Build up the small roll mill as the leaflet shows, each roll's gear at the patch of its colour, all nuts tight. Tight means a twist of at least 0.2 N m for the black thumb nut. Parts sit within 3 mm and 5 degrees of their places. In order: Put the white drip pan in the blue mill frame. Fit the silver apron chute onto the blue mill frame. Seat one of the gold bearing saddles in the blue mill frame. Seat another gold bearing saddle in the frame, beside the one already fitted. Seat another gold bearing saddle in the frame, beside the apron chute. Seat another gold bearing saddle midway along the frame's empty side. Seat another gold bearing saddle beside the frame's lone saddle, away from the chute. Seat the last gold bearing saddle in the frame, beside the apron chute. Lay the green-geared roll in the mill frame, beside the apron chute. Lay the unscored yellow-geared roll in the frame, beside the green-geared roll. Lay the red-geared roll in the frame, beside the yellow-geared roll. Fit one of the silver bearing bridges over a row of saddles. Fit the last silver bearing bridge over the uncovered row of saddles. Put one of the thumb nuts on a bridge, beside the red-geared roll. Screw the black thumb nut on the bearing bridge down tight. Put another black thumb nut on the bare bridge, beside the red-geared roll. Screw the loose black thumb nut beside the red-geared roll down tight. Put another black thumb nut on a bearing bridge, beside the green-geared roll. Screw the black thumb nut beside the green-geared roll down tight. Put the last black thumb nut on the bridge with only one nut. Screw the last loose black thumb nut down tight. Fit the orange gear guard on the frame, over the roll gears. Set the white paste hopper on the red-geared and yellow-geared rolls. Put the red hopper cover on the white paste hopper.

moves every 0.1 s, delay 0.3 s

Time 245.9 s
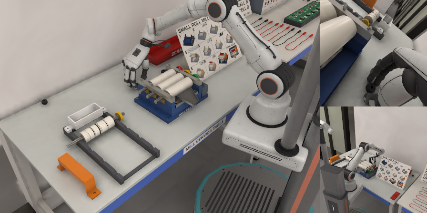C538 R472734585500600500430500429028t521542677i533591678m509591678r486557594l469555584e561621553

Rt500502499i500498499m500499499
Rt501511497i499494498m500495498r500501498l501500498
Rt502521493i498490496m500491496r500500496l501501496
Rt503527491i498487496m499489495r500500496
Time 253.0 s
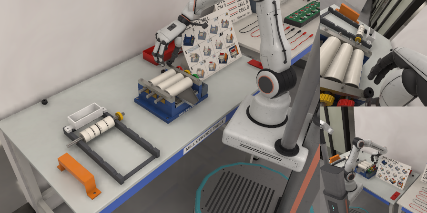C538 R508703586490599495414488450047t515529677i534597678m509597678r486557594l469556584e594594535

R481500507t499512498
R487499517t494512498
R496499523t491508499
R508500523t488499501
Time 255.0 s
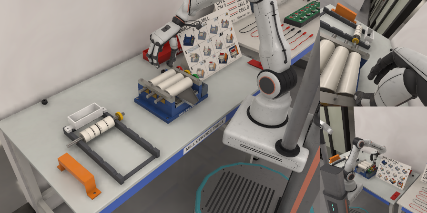C538 R503704586491599493413489452036t546540675i534597678m509597678r486557594l469556584e590596538

R500499487t475501498
R489499485t481505497
R481499488t487509497
R476500497t492516496
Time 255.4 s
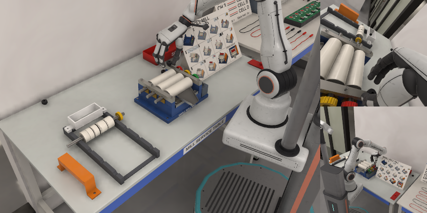C538 R509704585490599494413489451042t520534677i534597678m509597678r486557594l469556584e594594535

R475501506t494525496
R479501516t494534495
R486502522t490543494
R498501519t496548493
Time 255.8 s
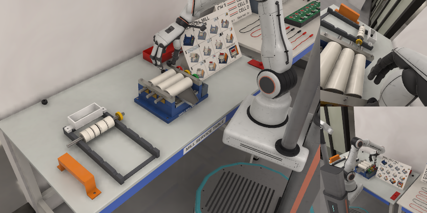C538 R504703582492600495413491452064t518513677i534597678m509597678r486557594l469556584e591595535

R516501513t508513499
R525498503t510490504
R523499491t509482505
R515500480t507483504
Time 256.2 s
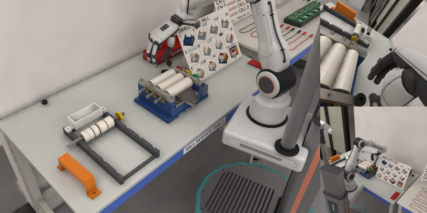C538 R501704590491599494414489450023t510554671i534597678m509597678r486557594l469556584e589597540

R505501473t511490502
R491499476t510498501
R481499484t507502500
R476500497t504503500
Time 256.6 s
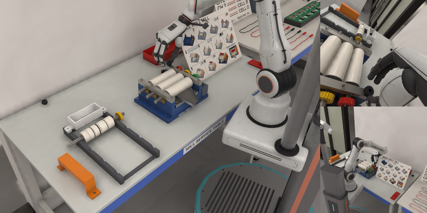C538 R509704586490599495414488450044t517532677i534597678m509597678r486557594l469556584e594594535

R478500509t501503500
R487499520t496503500
R498499526
R511501526t490495500
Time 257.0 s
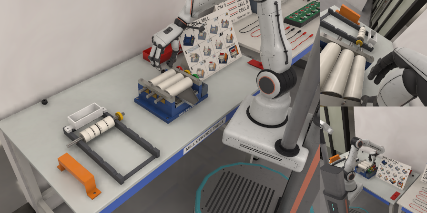C538 R501704581491599494414489450042t531534677i534597678m509597678r486557594l469556584e590595536

R523502520t490489501
R530502506t493485502
R530500493t497487502
R519499492t500495501
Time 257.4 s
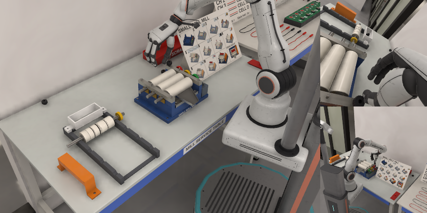C538 R501703590491599494414489450030t522546675i534597678m509597678r486557594l469556584e589597541

Rt502501500
Rt503504500
hold
R501499498t502503500
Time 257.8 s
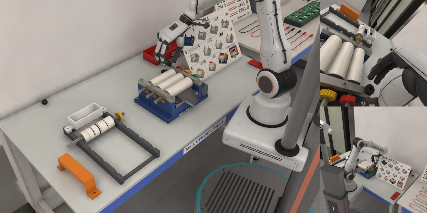C538 R510704589490599495414488450045t518531677i534597678m509597678r486557594l469556584e593595538

R498499488
R493498478500500499500
R487498478
R482498486t500503499
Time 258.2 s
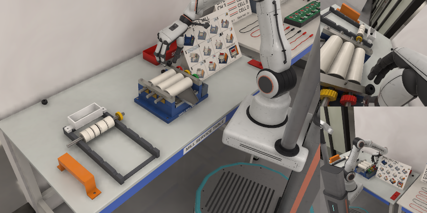C538 R510704589490599494414489450041t521535677i534597678m509597678r486557594l469556584e593595537

R480499498t498506499
R480499508t496507499
R487499517t492505499
R498499523t489501499
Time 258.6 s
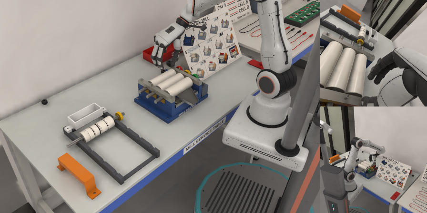C538 R505703581492599494414490450045t526531677i534597678m509597678r486557594l469556584e591595535

R510501522501499501500t490495500
R518501514t493490501
R522501503t498488502
R521501492t502488502
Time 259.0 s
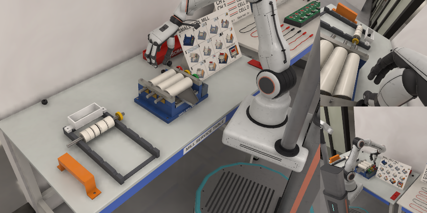C538 R500703588492599494414490450030t521546674i534597678m509597678r486557594l469556584e589597540

R514501483t506491502
R504500479t508496502
R493499481t507501501
R485500486t506506500
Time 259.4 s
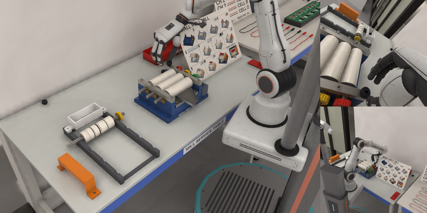C538 R508703588491599495414489450044t514532676i534597678m509597678r486557594l469556584e593595537

R481499497t503509499
R481499508t499512499
R487499517t493513498
R495499523t491509499
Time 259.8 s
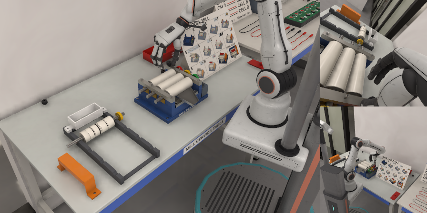C538 R505704581492600494414490450051t526525678i534597678m509597678r486557594l469556584e592595535

R508500524t488500500
R518502518t489492501
R525501506t490485502
R526501492t496482503
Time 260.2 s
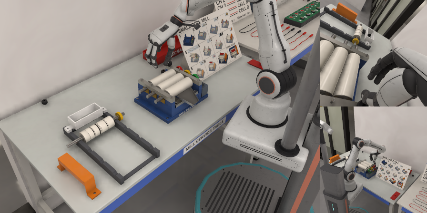C538 R500703587492599494414490450028t527548674i534597678m509597678r486557594l469556584e589597540

R517501481t502484503
R505501475t506490502
R491500478t506496501
R482499485t506501500
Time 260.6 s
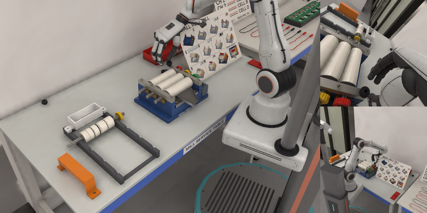C538 R509703588491599495414489450041t513535676i534597678m509597678r486557594l469556584e593595536

R477499497t504506500
R477500509t500510499
R485499520t495511499
R496499527t491509499
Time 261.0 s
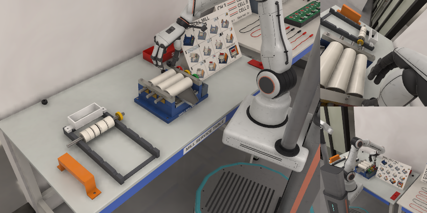C538 R504704580492600495414490450052t524524678i534597678m509597678r486557594l469556584e592594534

R508499528t481509499
R517498524
R523499513t469493502
R524498503t467483503
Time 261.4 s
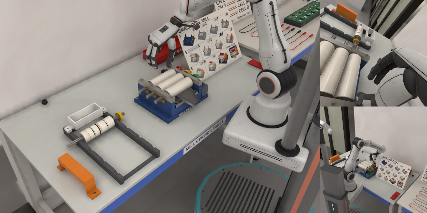C538 R500704585493599493413490452037t545539675i534597678m509597678r486557594l469556584e589597539

R518497494t467473504
R509496489t470465505
R496496489t474460505
R485498493t478464503
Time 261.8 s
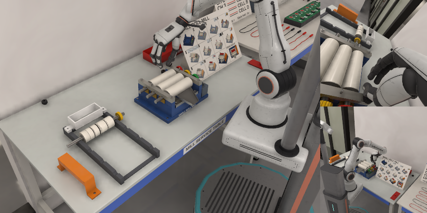C538 R507705585491599493414488451014t529562670i534597678m509597678r486557594l469556584e593595536

R478501504t482470500
R478503516t484479499
R486503527t481487498
R495504534t475494498
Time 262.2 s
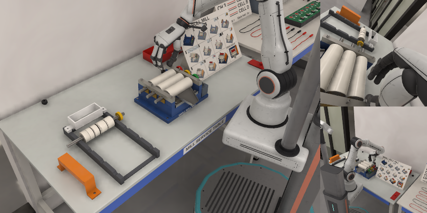C538 R504703579492599494414490451045t518531677i534597678m509597678r486557594l469556584e592594534

R507504535t471495498
R518504532t464494498
R525503522t459487499
R528501513t457479500
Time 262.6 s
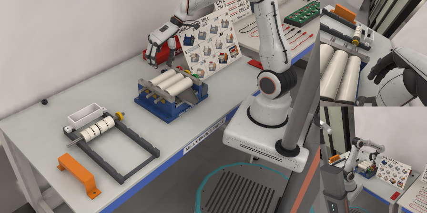C538 R500703584493599492412490454046t541530677i534597678m509597678r486557594l469556584e589597538

R520501511t456472501
Rt481494498
Rt514509501
Rt522514502
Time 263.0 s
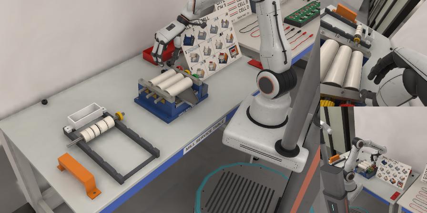C538 R510703589491599495413490452051t507525676i534597678m509597678r486557594l469556584e593595537

Rt519511501
hold
R501500499t503502500
R501500498t501501500
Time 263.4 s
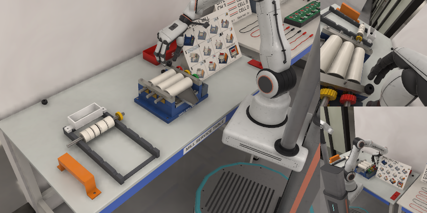C538 R510704590491599494414490450044t516532677i534597678m509597678r486557594l469556584e593595538

hold
hold
R501499500
hold
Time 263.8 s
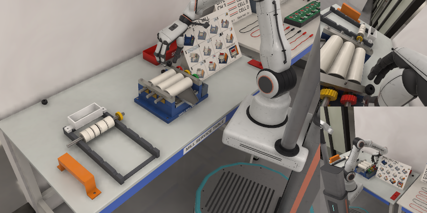C538 R510704589491599494414490450041t521535677i534597678m509597678r486557594l469556584e593595538

R501500500501500499500
R501501500503500496500
R500500500504500494500t500505500i500495500m500495500
R500500499503500494500
R501500500502500497500
R501499500501500499500t500506499i500496499m500497499r500500499
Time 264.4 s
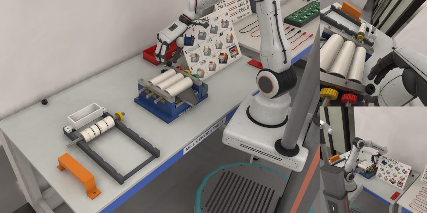C538 R511704589495600497414494449041t521535677i534597678m509597678r486557594l469556584e592595537

Rt500501500i500499500m500499500r499500500
Rr500500501
Rt500502500i500496500m500496500r500500501
Rt500504500i500495500m500495500
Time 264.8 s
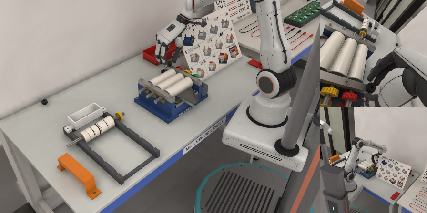C538 R511704590500600500414500449028t521542676i534591678m509592678r486557593l469556584e592595536

Ri500495500m500495500
Rt500504500i500498500m500499500
Rt500504499i499497499m500497499r500500499
Rt501515496i499492498m499492497r500500496l501500498
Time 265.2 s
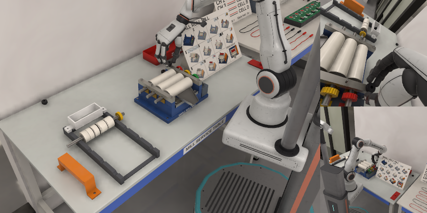C538 R511704590500600500414500449022t521545676i534588678m509588678r486557594l469556584e592595536

Rt502525491i498487495m499487494l501501496
Rt502520493i498489496m499489495r500500496
R501499499500504500500t502519494m500490496r500500496l501501496
R501499499500512500500i498490497r500500496l501501497
R501499499501517500500r500501496l501501497
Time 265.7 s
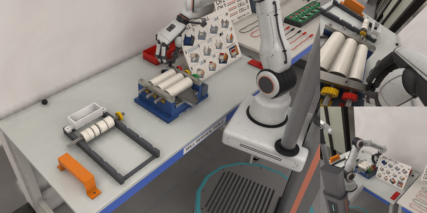C538 R511704590500600499414500449017t522547676i534586677m508586677r486557590l470557581e592595536

R501499499501518500500t502521494i498489497m499489496r500501496l500501497
R501499499501518500500t502524492i498488496m499488495r500501496l500501497
R501499499501518500500t503527491i498487496m499487495r499501496l500501497
R501499499501518500500t503528490i498486495m500486494r499501496l500501497
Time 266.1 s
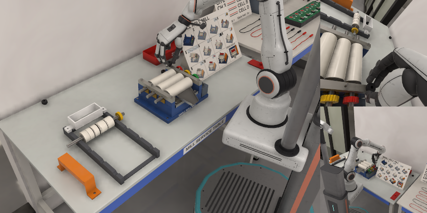C538 R511704589500600499405500469018t521547676i534585678m509586678r486558585l470558577e595593531

R501499499500518500500r499501497l500501497
R501499499500518500500r500502498
R501499499501518500500
R501499499501518500500
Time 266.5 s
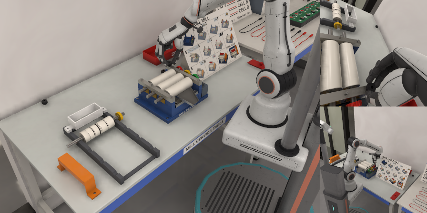C538 R511704589501600499400500497017t520547676i535584677m509586678r486559581l469559573e600590525

R501499499501518500500
R501499499501517500500
R501499499501518500500
R501500499501517499500t505527490r499501499
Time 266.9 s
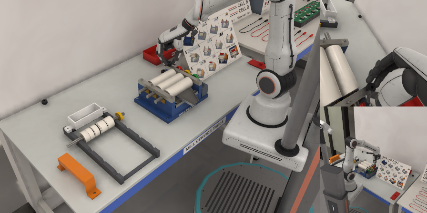C538 R511704589500600499403501524017t520547676i535584677m509586678r486560580l469560572e603589519

R501499499501517499500
R501499499501516500500
R501500499501514500500
R501499499500514499500
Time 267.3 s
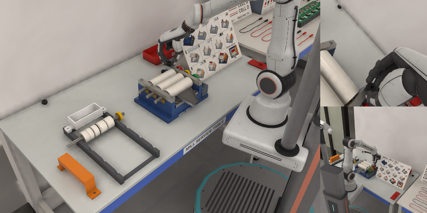C538 R511704589501600499413501549016t521548676i535584677m509586678r485560579l469560572e606588515

R501499499500514499500
R501500499500513499500
R501499499501514499500
R501499499500516499500
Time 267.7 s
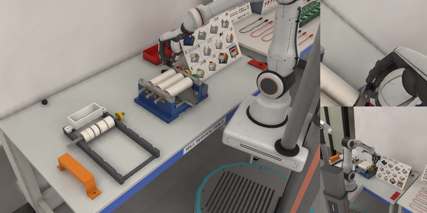C538 R511704589500600499426501567016t521548676i535584677m509586678r485561579l469560572e607588513

R501500499500516499500
R501500499501517499500
R501499499501517499500t506527490i496487495m499485493
R501499500500511499500
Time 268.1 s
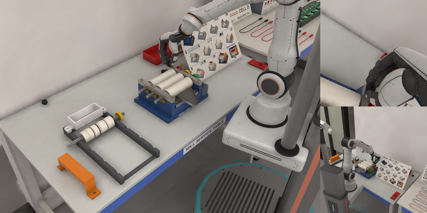C538 R511704589500600499443501582016t520548676i535584677m509587678r485561579l469560572e606588512

hold
hold
R502499500500508500500
R502499500500515500500
